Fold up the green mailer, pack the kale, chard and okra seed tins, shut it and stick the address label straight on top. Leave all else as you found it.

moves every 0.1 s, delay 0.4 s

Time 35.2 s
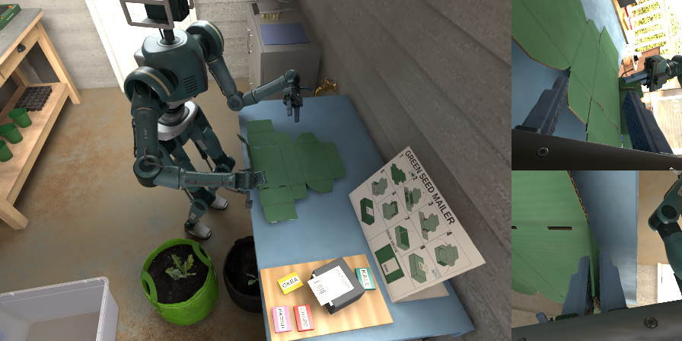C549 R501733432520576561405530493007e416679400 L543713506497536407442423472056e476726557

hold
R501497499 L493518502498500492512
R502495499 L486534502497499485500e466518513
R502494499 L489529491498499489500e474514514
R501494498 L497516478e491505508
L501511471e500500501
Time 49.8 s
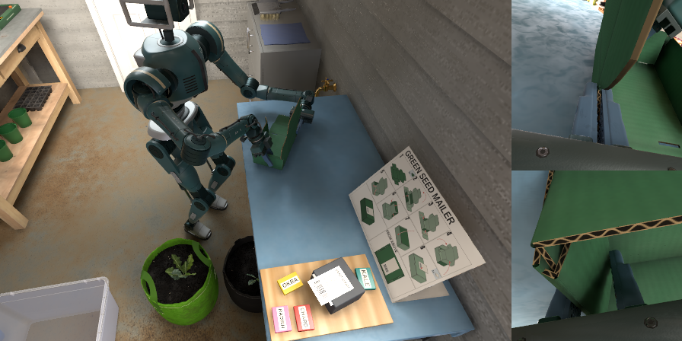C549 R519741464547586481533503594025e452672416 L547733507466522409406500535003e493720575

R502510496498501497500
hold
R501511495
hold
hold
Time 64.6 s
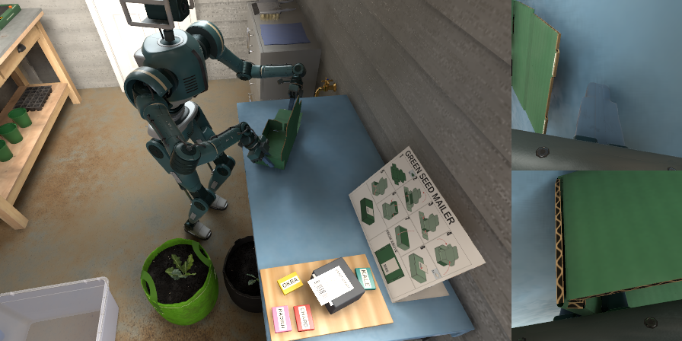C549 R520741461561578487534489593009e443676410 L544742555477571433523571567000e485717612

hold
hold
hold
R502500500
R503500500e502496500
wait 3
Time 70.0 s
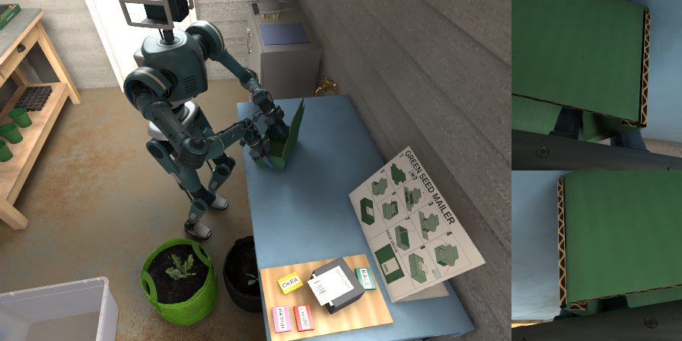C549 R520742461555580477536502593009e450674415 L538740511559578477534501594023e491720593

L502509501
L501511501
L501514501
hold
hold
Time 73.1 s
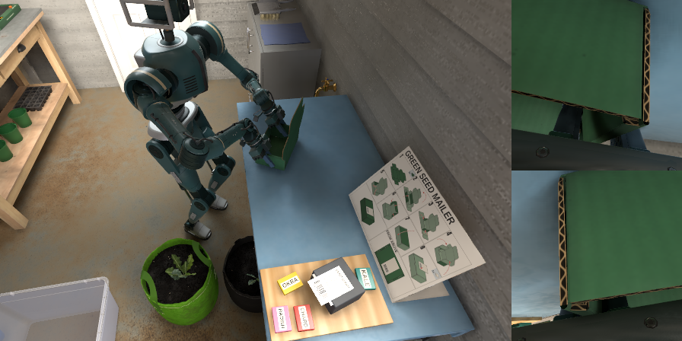C549 R521742461557579477535502594009e450675415 L539740512558579479534500594023e492720593

L501511501
hold
hold
hold
L500507501501500501490
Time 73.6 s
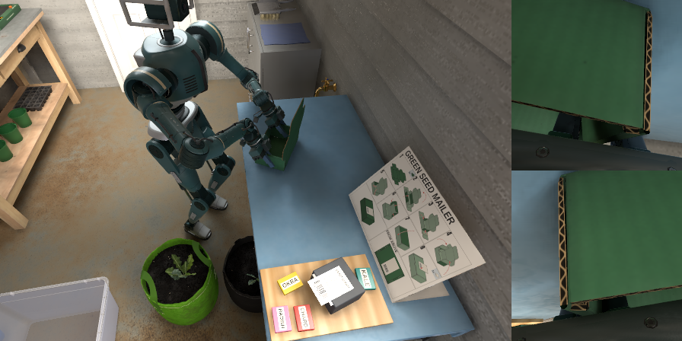C549 R520742461555580477536502593009e450674415 L539741511559578478534501594024e492719593

hold
hold
L500507501502500501490
L500507501502500501490
L500507501501500501490
hold
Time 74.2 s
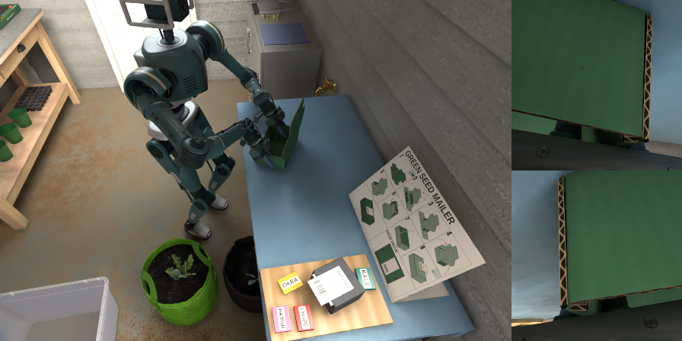C549 R520742461555580477536502593009e450674415 L539741511559578478534501594022e491719594

hold
L500509500502500501500
L500512500
L500513500
hold
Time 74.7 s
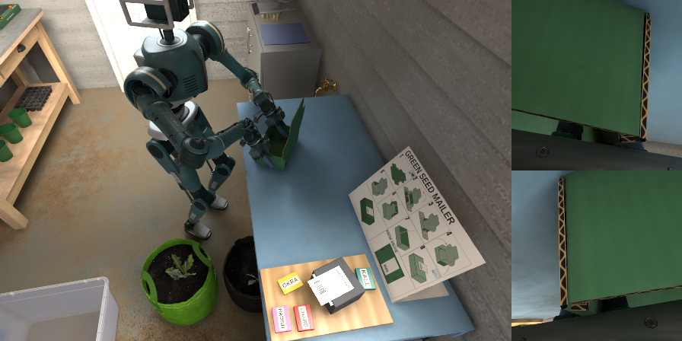C549 R520742461555580477536502593009e450674415 L539741512559578478534501594020e491719594

hold
hold
hold
hold
L500516500
L500519500
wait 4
L500519500
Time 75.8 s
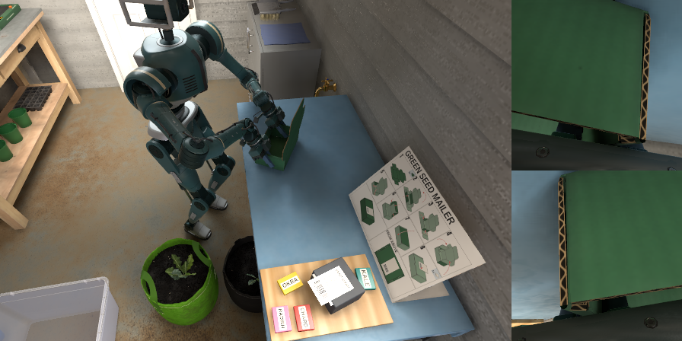C549 R520742461555580477536502593009e450674415 L539742512559578478534501594020e491720594

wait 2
L500513501501499502504
L500506501
L500500501
L500494500502500501500
L500493500
hold
L500502499
L500507498
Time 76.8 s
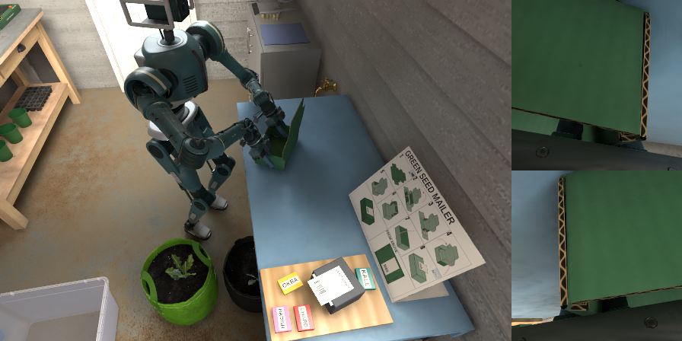C549 R520742461556580477535502594009e450674415 L539742512558578479533501594020e491720593

L500509499
L501508499
hold
hold
L500509500
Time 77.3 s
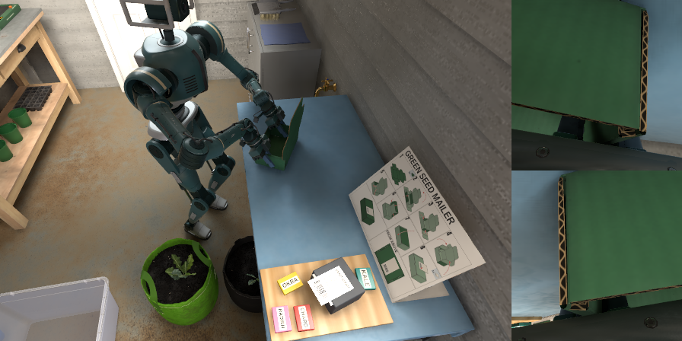C549 R520742461557579477535503594009e450674415 L539741512558578479534500594019e491720593

L500511500500499500490
hold
hold
hold
hold
hold
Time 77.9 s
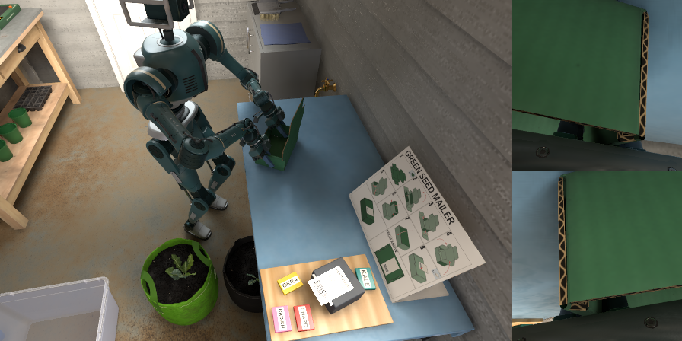C549 R520742461556580477535502593009e450674415 L539742512559578479534500594019e491720593

hold
hold
L500511499500500501505
L500514499
L500517499
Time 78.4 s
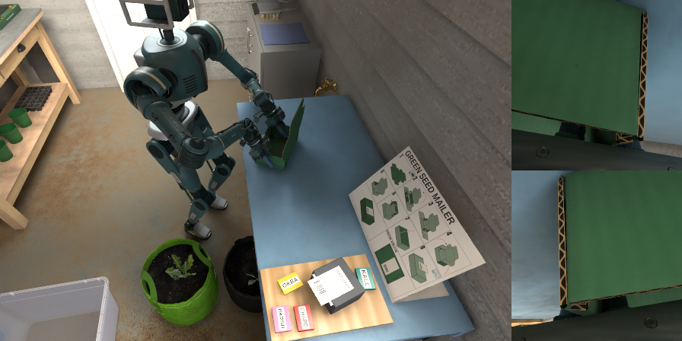C549 R520742461555580477536502593009e450674415 L539742512559578479534500594017e491720593

hold
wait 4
L500510499501500500510
L500504500501500500506
L500498499
L501492499
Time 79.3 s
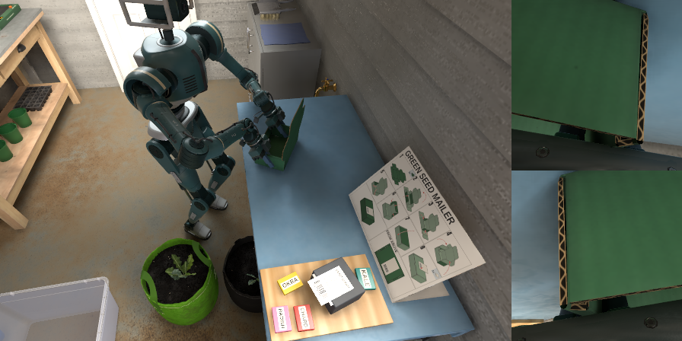C549 R520742461555580477536502593009e450674415 L539742512558578479534501594017e491720593

hold
hold
L501502500
L501506500
L501509500
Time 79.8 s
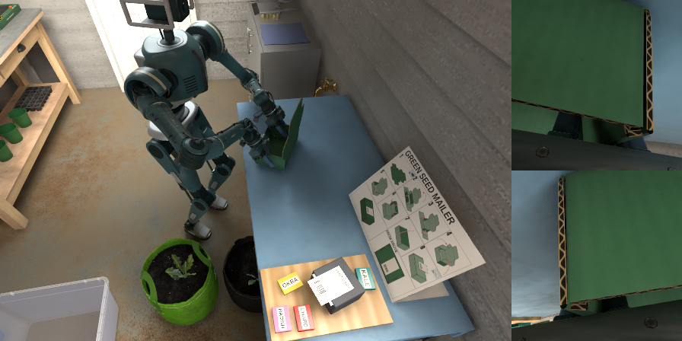C549 R521742461557579478535501594009e450674415 L539740512558579479534500594024e492720593

L500508500
L500507500
hold
hold
L500509501
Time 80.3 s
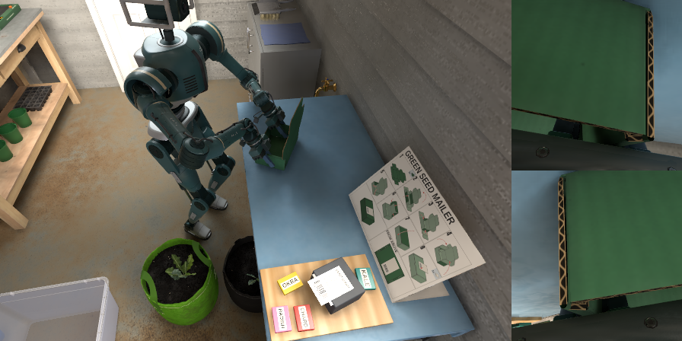C549 R520742461557579477535502594009e450674415 L539742512559578479534500594024e491720593

L500512501500500501490
L500513501500500501490
R501500501 L500512501501499500490
L499512501501500500490
L499512501500500500490
L499512501500500500490
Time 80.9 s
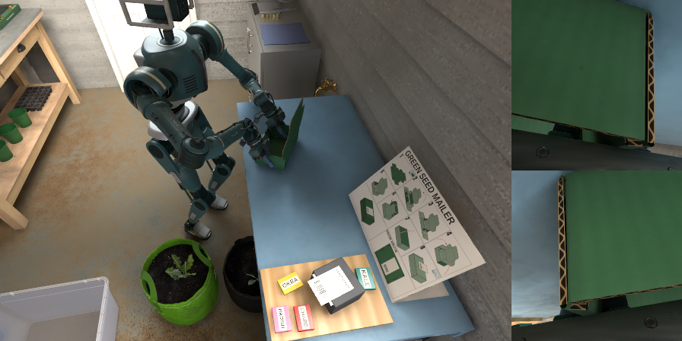C549 R520742461556580477535502593009e450674415 L539742512558579478534501594023e491720593

hold
L499512500
hold
L499515500
L499518500
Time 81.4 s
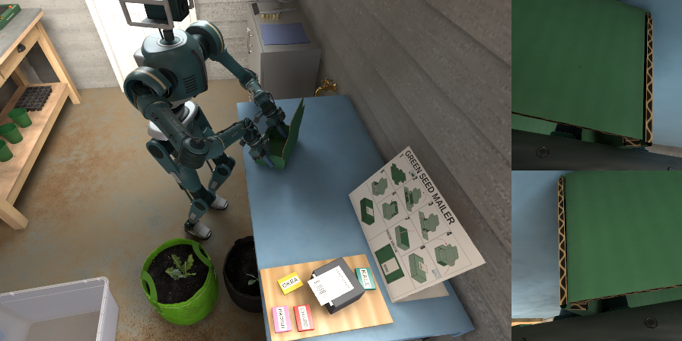C549 R520742461556580477535502593009e450674415 L539742512558579478534501594021e491720593

L499519500
L499519500501499499500e497502503
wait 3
L499513501
L499507501
L499505501
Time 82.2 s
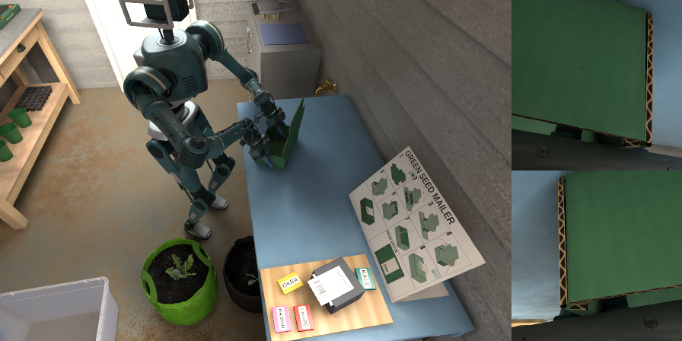C549 R520742461555580477536502593009e450674415 L539742512558579479534500594021e492719593

L499503500
L499502500
L500501500
L500500500
L500499500
L500498499500501500490
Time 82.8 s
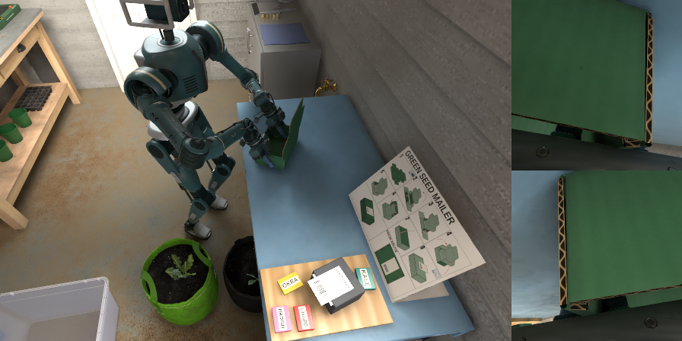C549 R520742461556579477535502594009e450674415 L539742512558578479533500594021e491720593

L500498499500501500491
L500498498500501499491
L500499498500500499492
L500499498500500500492
L500499498500501500493
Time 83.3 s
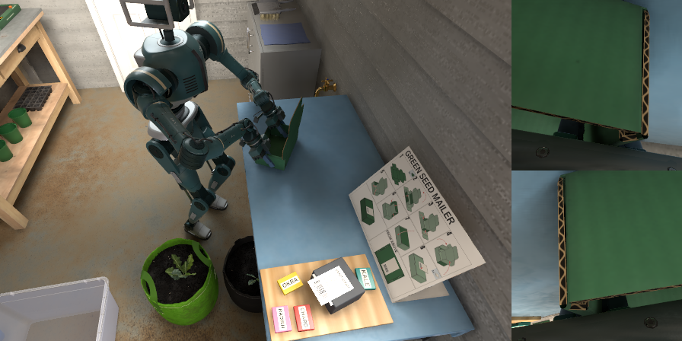C549 R520742461557579477535502594009e450674415 L539742512558579480533500594018e492719593

L499499497499501499493
L499499497499500499494
L499499497499500500495
L499499496499500500495
L499499496499500500495
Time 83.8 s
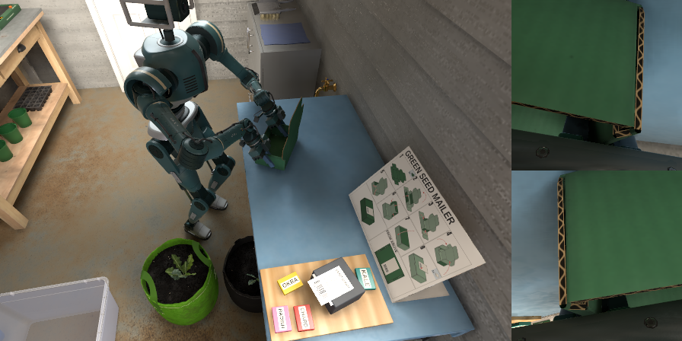C549 R520742461557579477535502594009e449674414 L539741512558579480533500594013e492719593

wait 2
L500500499
L501502502
L501505502
L501508500
L501510500
L501511500499500499510
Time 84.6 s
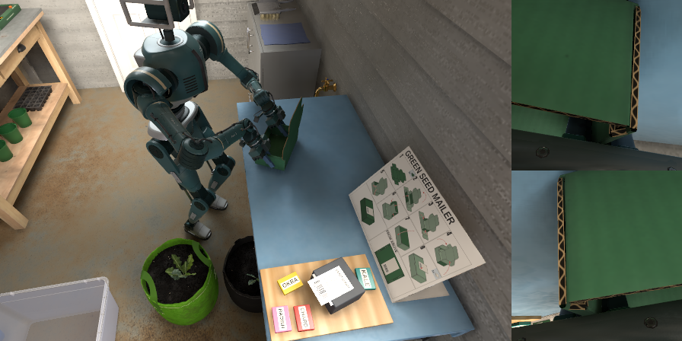C549 R520742461557579477535502594009e449674414 L539741513558579480533499594009e492719594

L501513501499500499504
L501512501
hold
hold
hold
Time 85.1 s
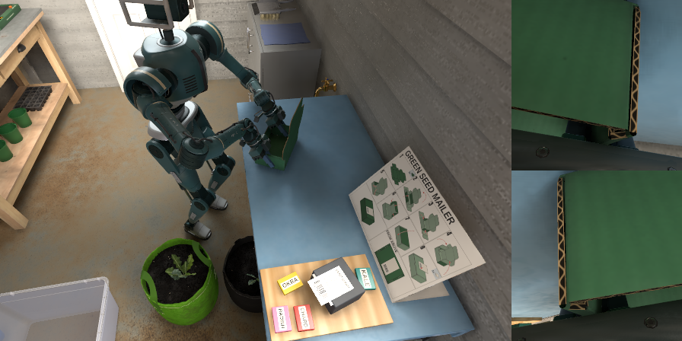C549 R520742461557579477535502594009e450674415 L539742513558579480534499594014e491719594

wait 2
R501503502 L503505501500500499507
R501505502 L503496500500501499509
R501508502 L501481501
R500509501 L496468504499501498500
L494463507497502502500
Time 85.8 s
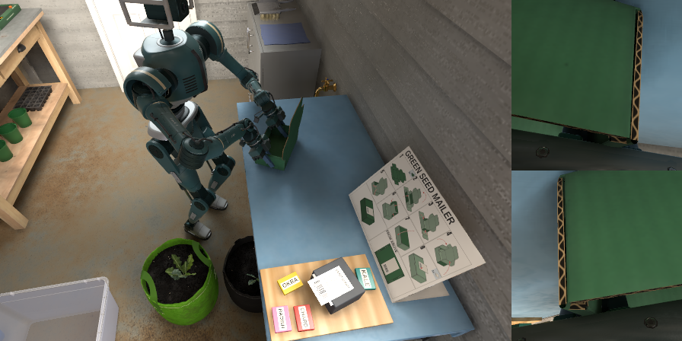C549 R520742461556579477535502594009e450674415 L539742513557579479534500594014e491720594

L496467510494503509493e510489509
L505479517488505520500
L514491522481507530490
L518494525476508535500
L519493525475509535500
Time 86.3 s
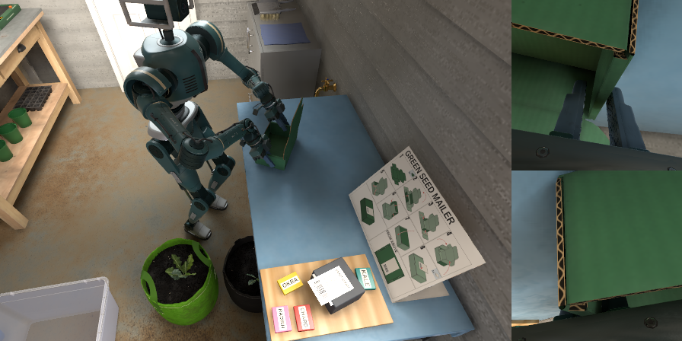C549 R521742462556580479534502594009e450674415 L538731514556579476536502593023e494717594

L521491523476509533500
L524490517477509530492
R499509499 L530491503480508522500
L537492490483507513500
L536494483486506507500
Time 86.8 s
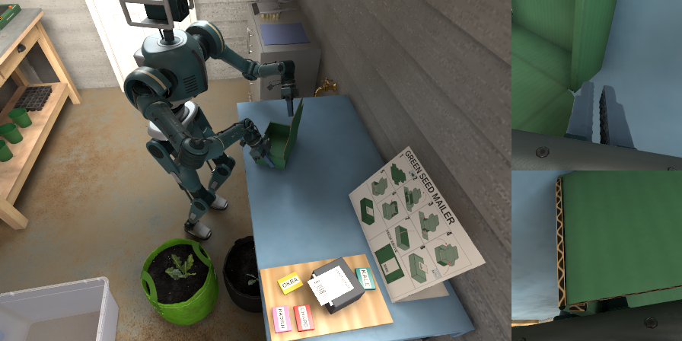C549 R521742462556580479533502594009e450675415 L544723526506581442532553578009e494713606

L532496481489504504500
L516498478493502503500
L494501474498501501500
L480503477500500500500
L476502486
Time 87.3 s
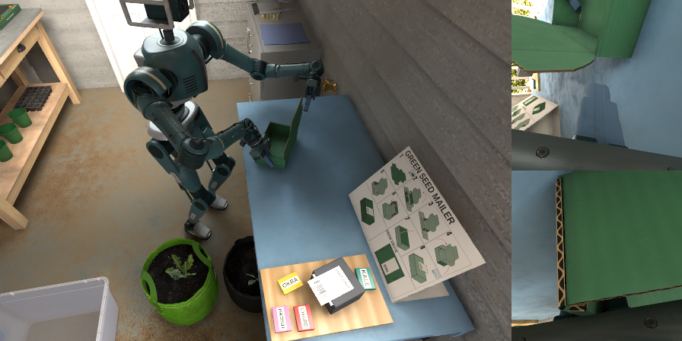C549 R521742462556580479533502594009e450675415 L561718527471550418517587547000e506704592

L477501497500497500500
L477501505500493500500
L475502507500491500500
L474504502500492501500
L476504495500492501500
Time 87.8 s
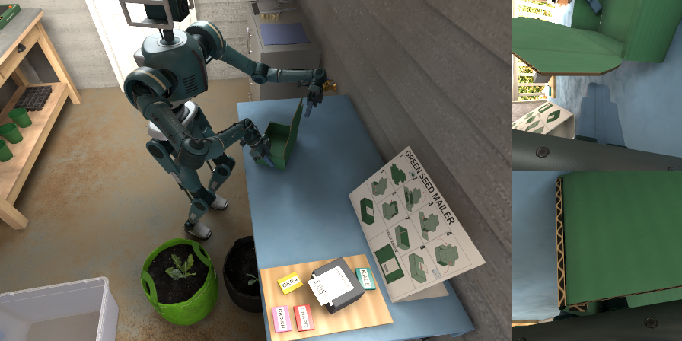C549 R521742462556580479533502594009e450675415 L558717516468544416516590541000e505706586

L477503487500491501500
L482500479500490500500
L489497473499490500500
L497497471499489501500
L503498469500490501500
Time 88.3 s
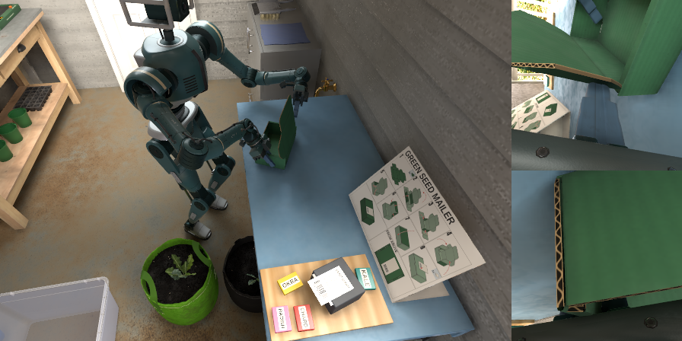C549 R521742462557580480531501595009e449675414 L545718516482544412509590543000e491719597

L507500470500492501500
L515499478499493500500
L513500486
L507500493500499500500
R500509500 L497501509501503500500
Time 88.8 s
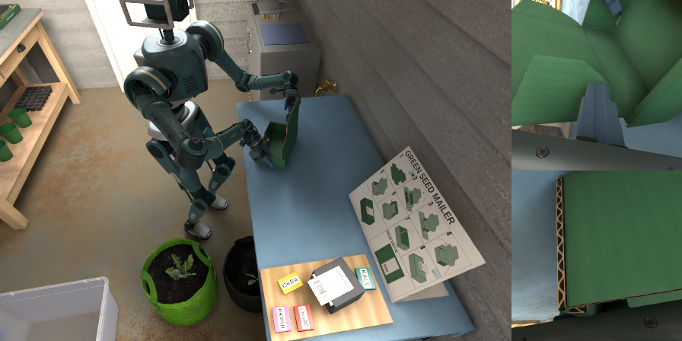C549 R520742461557580479534500594009e449675414 L541717506499544410501590544000e485724594

L486502526500509500500
L488502537501513499500
L500503541502513499510
L504505539510510495509
L498507535521506489513e511484523
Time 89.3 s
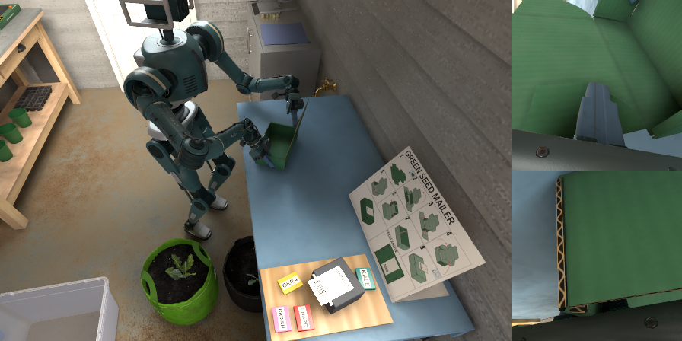C549 R521742461556580478534502594009e450675415 L545717498506544410497590544000e487724590

L492509532529503484500
L490509532532502483512
L490508532533501482500
L491508533533501482508
L491506533532501482500
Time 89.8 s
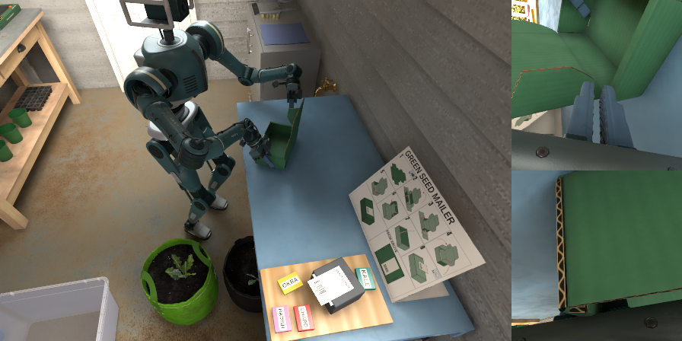C549 R521742462557580478534502594009e450675415 L541719520493558419514581557010e489718603

L491504532532501482500e515474511
L494503524524500487500e514475510
L498501511510500495500e507487505
hold
L501501499
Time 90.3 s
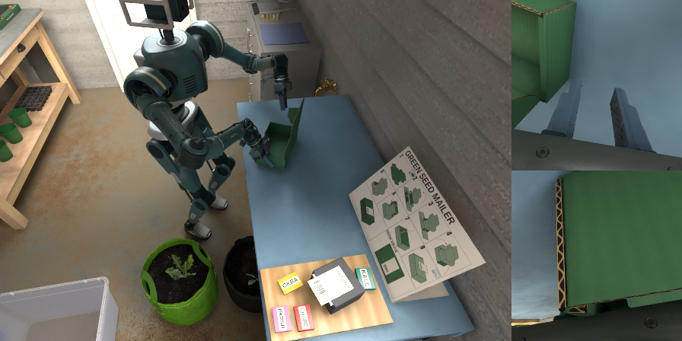C549 R521742462557580478534502594009e450675415 L535722538518593468534524591030e495707614

hold
R500504500 L502501509500499500500
R500496500 L505501524500496500500
R506493509499499499500 L509501536500495501500
R515494522499498499500e520497517 L512500542500495501500
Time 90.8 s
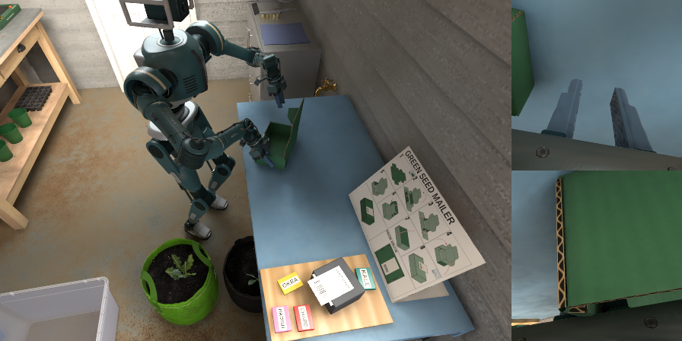C549 R521742462557580478534502594009e450675415 L533723545529595489536500593030e498701617

R523498536500497500500 L515501544500495500500
R529500544500496500500 L516501545500495500500
R529500545500495500500e529505537 L513501535500496500500
R526500543501495499500e525503536 L508500520
R522501534501496499500 L500500494501499500500
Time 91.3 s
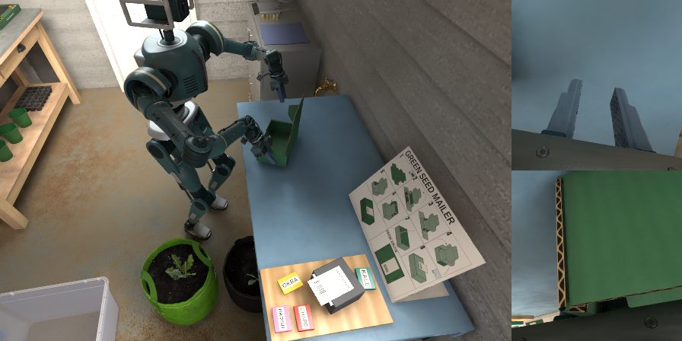C549 R523740466558579478532503595009e454674418 L536723559529595491530500596030e492696629

R515504524501497500510 L492500467
R509504513 L492500464
R504501505 L496500482
hold
R500500500499500500507 L500500500
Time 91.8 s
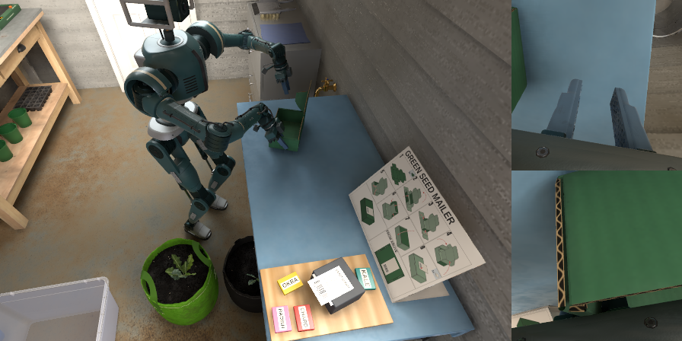C549 R537740488559579482525503597009e468676437 L542723574530595492524500597030e487689638

R496490500
R490474501
R485461500500500499503e498478488
R481456498500501500500e497475487
R477463483501503500495e489479477
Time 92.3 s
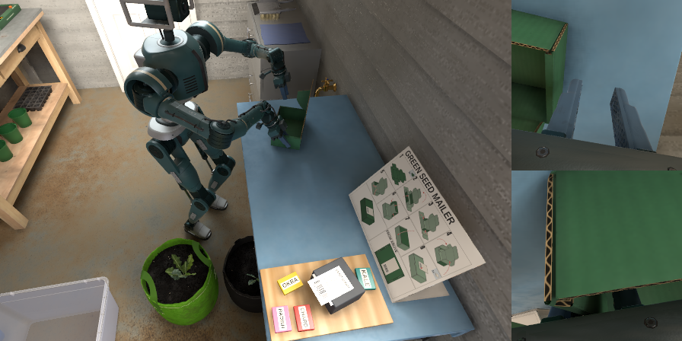C549 R540741493559579483523503597026e470677441 L539723563530595493524500597030e492695630

R472475463501506499490e478485464
R470486447502509499500e468490457
R470492439502510499500e459495454
R472497436502509499500e453497457
R474501433502509499496e447498460
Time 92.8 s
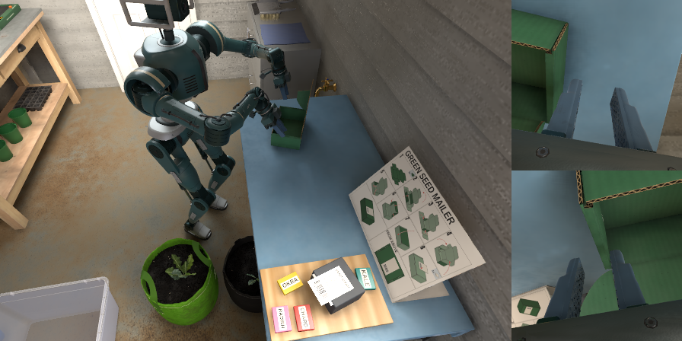C549 R533724492559579483524502597028e467667433 L539723563530595493524500597030e492695630

R475503431502510499500e443499465
R475504432501510499500e442497471
R475504432501509499500
R476503432502509499496
R476503432502510499500
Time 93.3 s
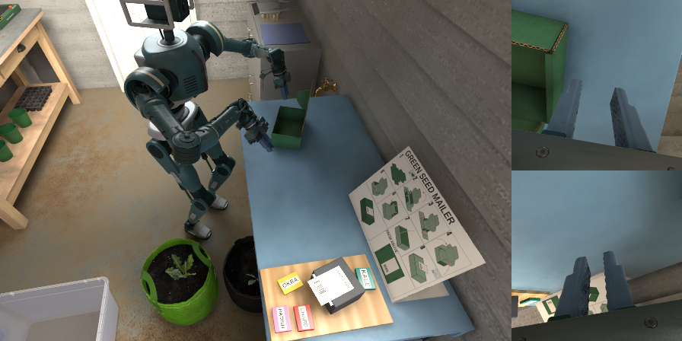C549 R516718458558578476541498591015e444664409 L539723563530595493524500597030e492695630

R476503433502510499500
R476503432502509499500
R476503433502509499497
R476503432501510499500
R476503432501510499500
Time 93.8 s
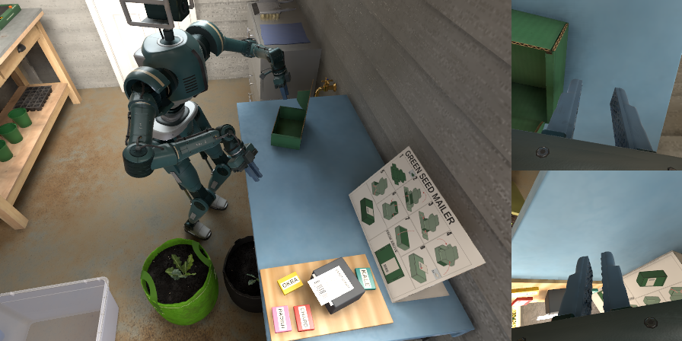C549 R502720420555578469557493582011e411663397 L539723563530595493524500597030e492694630

R476503433502509499500
R476503433502509499494
R475503431502509499500
R475503432502509498500
R475503432501510498500
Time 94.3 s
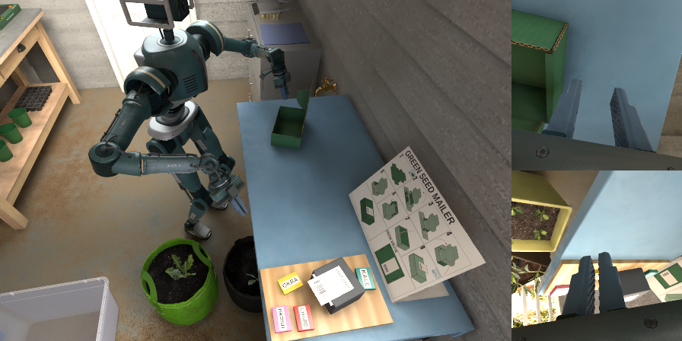C549 R489722382550578462570489570006e388662397 L539723563530595493524500597030e492694630

R476503432501510499500
R483502451501507499500
R492501479
R499500497
hold
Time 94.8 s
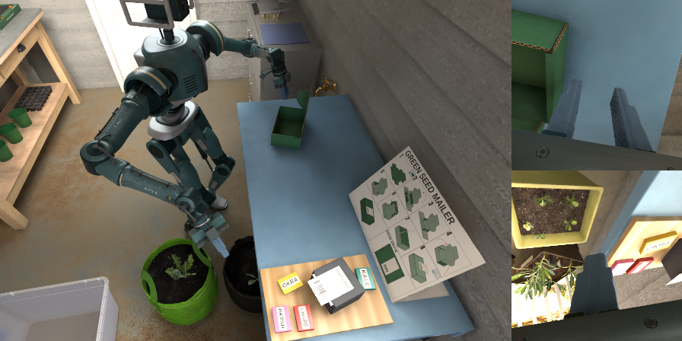C549 R475723344545578456581484556000e384662398 L539723563530595493524500597030e492694630

hold
B502500505
B507501519
B514502536
B519503551
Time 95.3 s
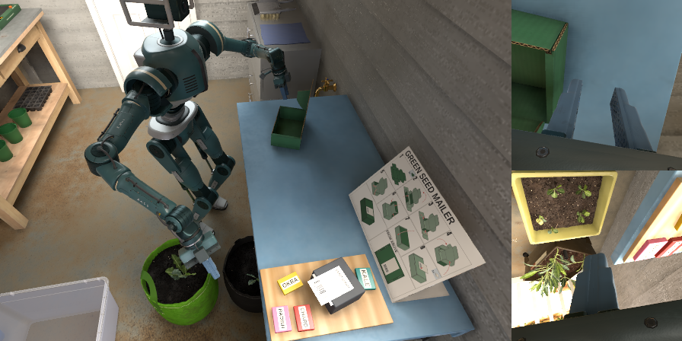C549 R470723331543578454584483551000e386663398 L539723563530595493524500597030e492694630

B523503560
B524503562
B522503559
B519503551
B513502536
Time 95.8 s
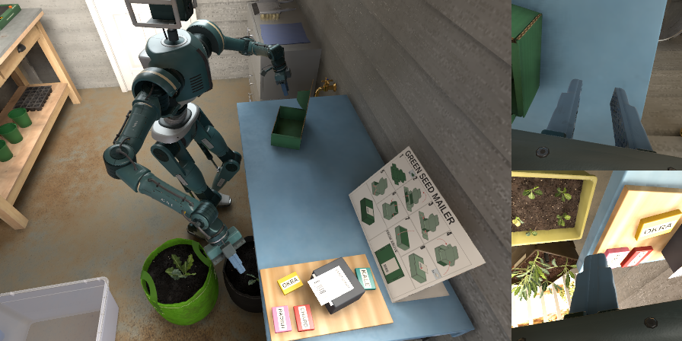C549 R495724337548578459579483559000e405663395 L541723574531595496514500599030e487694637

R499499499500500500500 B507501519
hold
hold
hold
hold
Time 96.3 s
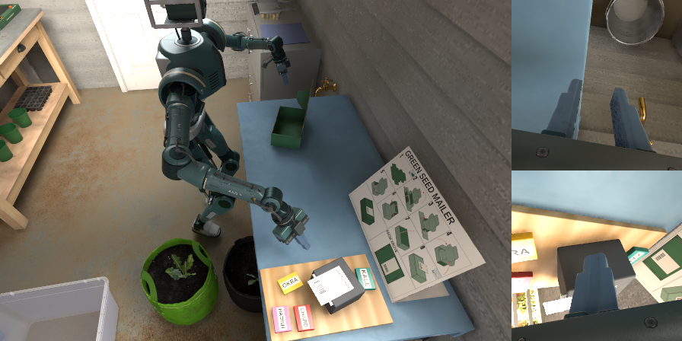C549 R544724356554578469565484574000e444663394 L541723598531595502494500600030e475694648

hold
R506512491
R512525482
R514530480
R513528481
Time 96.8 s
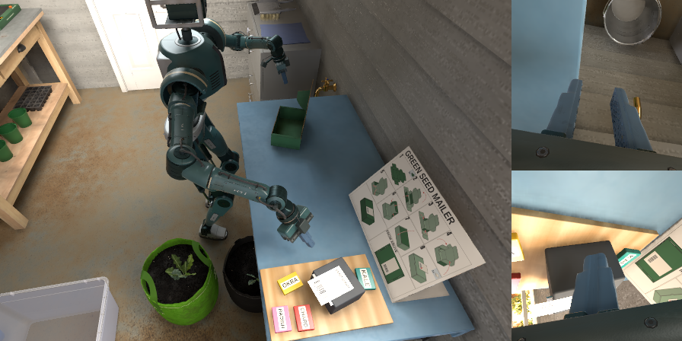C549 R546723357555578470565483575000e445663395 L540723598531595503493500600030e474694648

R508523486500500500500
R504518492
R502515496
R501514498
R500509499
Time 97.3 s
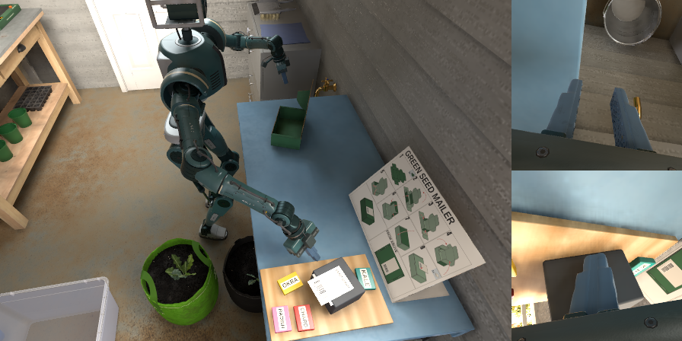C549 R551735349555578470564483575000e457668397 L540723598531595503493500600030e474694648

hold
hold
R500509500
R499509506
R498510514
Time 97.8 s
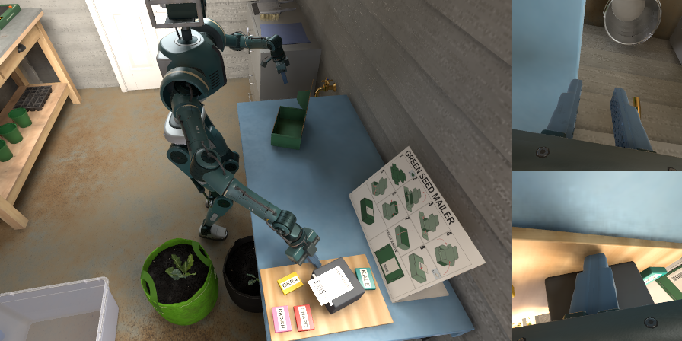C549 R552741347556577469564483575000e462672399 L540723599531595502493500600030e474694648

R496511524
R495512534
R496512539
R496512542
R494502534
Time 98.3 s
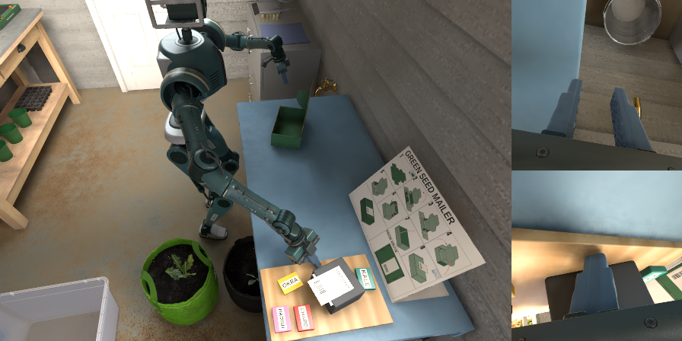C549 R552741347556576468565484574000e460671398 L540723598531595503493500600030e474694648

R494503537
R494506538
R495507540
R494509544
R494511548
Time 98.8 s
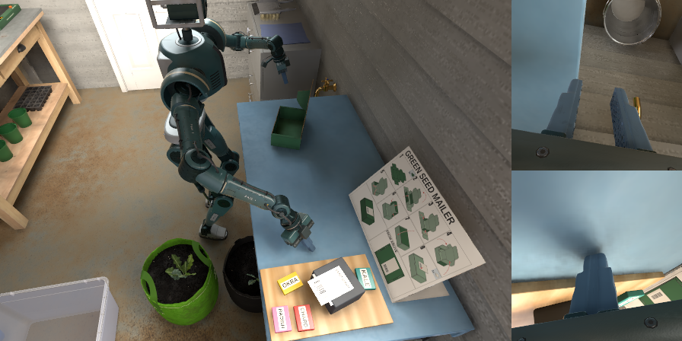C549 R550744365555578469564484575000e453669396 L540723599531595503493500600030e474694648

R494511550
R493510552
R493511554
R493512553
R493513552
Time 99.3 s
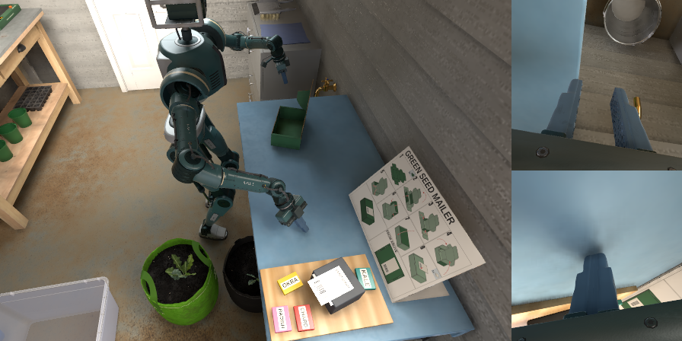C549 R547744384556576466565485574000e450668396 L540723598531595503493500600030e474694648

R493512551
R493512551
R493512550505498502500
R493513549
R493513546
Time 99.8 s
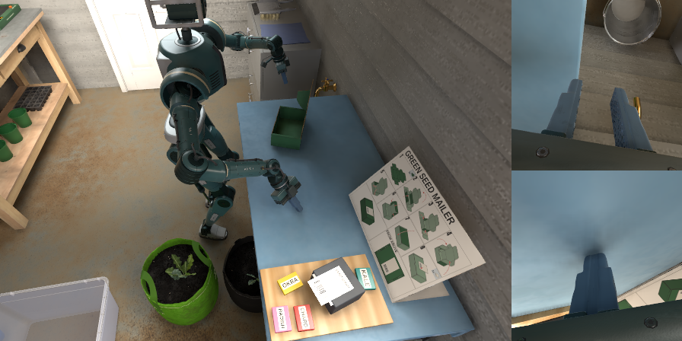C549 R544745406556575465566486574000e452671396 L540723598531595503493500600030e474694648

R493513543
R493512540
R494512536
R495512531
R496512524
